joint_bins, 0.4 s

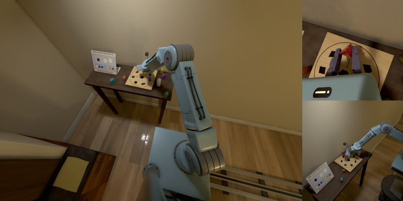R joints -27 57 13 84 -137 19 -56, 676 409 79, 67 35 -65, 47 -88 1, 27. Torso joints 508. Camera 5 200 698, 48 11 -87, 23 -97 0

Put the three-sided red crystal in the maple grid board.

129 131 130 126 124 128 128 62 128
